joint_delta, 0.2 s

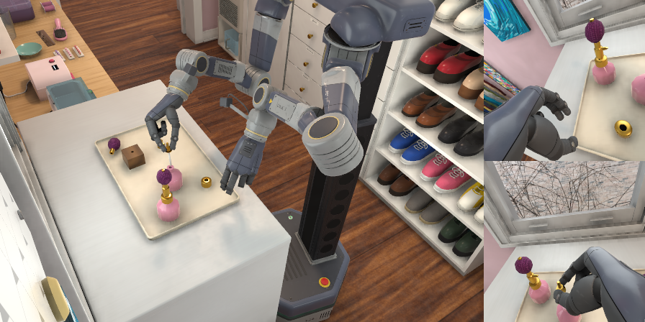R joints -36 27 8 95 11 -67 43, 510 128 150, 0 71 -70, 100 0 1, 1, tips 16 34 124, 16 56 126, 6 44 67, -10 42 59, -22 41 54. L joints 53 87 -123 133 32 -92 144, 368 235 81, 15 -11 -98, -64 -77 -1, 35, tips 15 -22 125, 24 -72 126, 6 -72 125, -10 -40 66, -21 -39 60. Torso joints 766. Base. Camera 623 983 936, -25 -67 -70, -95 32 3

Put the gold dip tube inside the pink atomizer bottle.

R499493500500501512497499t501505499i501494498m500500500r500500500l501499499 L500500500500500500500499t500500500i500500500m500500500r500500500l500500500
